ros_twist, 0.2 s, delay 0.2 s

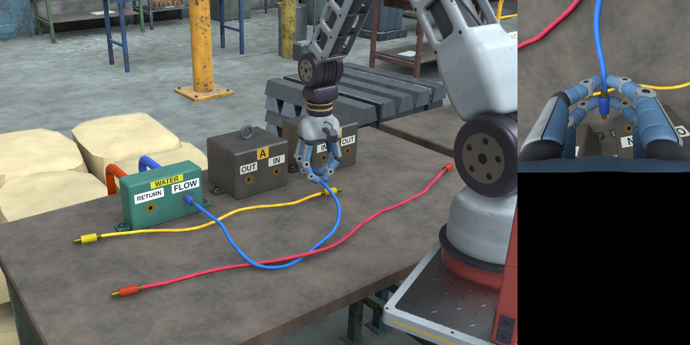R 696 -205 927, -1 0 -100, 62 79 -1, 5, tips 19 -10 147, 18 11 147, -18 14 146, -18 -13 146. Camera 86 911 1490, 52 -75 -40, -82 -57 -1

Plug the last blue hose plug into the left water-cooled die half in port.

twist: {linear: {x: 0.087, y: -0.027, z: -0.053}, angular: {x: 0.01, y: -0.01, z: 0.38}}
gripper: {position: 0.000}
thumb: {thumb_x: 0.000, thumb_y: 0.000, thumb_z: 0.000}
index: {index_x: 0.000, index_y: 0.000, index_z: 0.000}
middle: {middle_x: 0.000, middle_y: 0.000, middle_z: 0.000}
ring: {ring_x: 0.000, ring_y: 0.000, ring_z: 0.000}
